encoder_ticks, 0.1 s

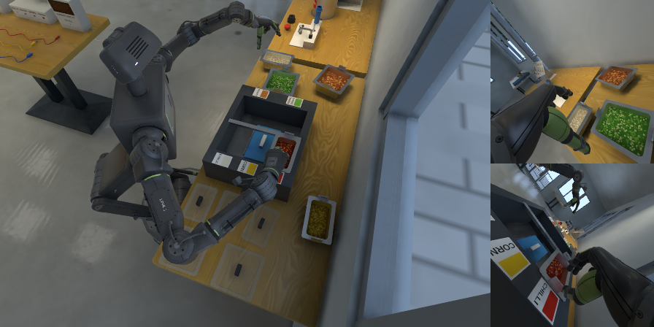R joints 51 74 -46 109 123 -44 -64, 476 -230 179, 42 33 -85, 20 88 44, 30, tips 15 24 124, 24 69 125, 6 70 125, -10 40 66, -22 39 60. L joints 66 63 -38 102 48 -84 50, 563 406 258, 27 -2 -96, -88 -42 -24, 96, tips 15 12 123, 24 -105 124, 6 -106 125, -11 -40 74, -21 -38 72. Torso joints 315. Base. Camera 277 -779 1065, 7 54 -84, 99 -15 -1
2629,2895,1520,3292,3449,1550,1320,30,15,24,124,24,69,125,6,70,125,-10,40,66,-22,39,60,2799,2762,1620,3203,2590,1089,2619,96,15,12,123,24,-105,124,6,-106,125,-11,-40,74,-21,-38,72,315,0,0,2048

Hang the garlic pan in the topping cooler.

2629,2894,1519,3291,3449,1550,1320,30,15,24,124,23,69,125,6,70,125,-10,41,66,-21,39,60,2798,2762,1620,3203,2590,1089,2619,96,15,12,123,24,-106,124,5,-106,125,-10,-39,71,-21,-38,63,315,0,0,2048
